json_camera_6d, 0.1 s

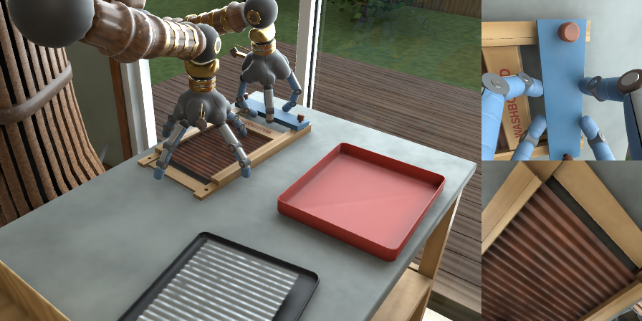R -90 -10 1176, -2 85 52, -74 -37 57, 195, tips 0 -137 159, 138 0 162, 0 138 162, -141 0 160. L 78 -140 1321, 11 76 64, -4 -64 76, 64, tips 0 44 178, 42 -3 177, 3 -40 177, -45 5 177. Base. Camera 638, 0 -84 -54
{"right": {"position": [-0.090, -0.010, 1.176], "rotation": [-0.673, 0.373, -0.639, -0.739, -0.365, 0.566], "gripper": 0.195, "thumb": [0.000, -0.137, 0.159], "index": [0.138, 0.000, 0.162], "middle": [0.000, 0.138, 0.162], "ring": [-0.141, 0.000, 0.160]}, "left": {"position": [0.078, -0.140, 1.321], "rotation": [-0.993, 0.110, 0.041, -0.039, -0.643, 0.765], "gripper": 0.064, "thumb": [0.000, 0.044, 0.178], "index": [0.042, -0.003, 0.177], "middle": [0.003, -0.040, 0.177], "ring": [-0.045, 0.005, 0.177]}, "base": [0.000, 0.000, 0.000]}

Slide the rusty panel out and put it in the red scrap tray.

{"right": {"position": [-0.099, 0.000, 1.171], "rotation": [-0.669, 0.323, -0.670, -0.741, -0.365, 0.564], "gripper": 0.195, "thumb": [0.000, -0.136, 0.159], "index": [0.138, 0.000, 0.162], "middle": [0.000, 0.138, 0.161], "ring": [-0.134, 0.001, 0.164]}, "left": {"position": [0.078, -0.135, 1.325], "rotation": [-0.994, 0.104, 0.033, -0.041, -0.635, 0.772], "gripper": 0.049, "thumb": [0.000, 0.036, 0.175], "index": [0.032, 0.005, 0.174], "middle": [-0.004, -0.031, 0.174], "ring": [-0.034, -0.001, 0.174]}, "base": [0.000, 0.000, 0.000]}
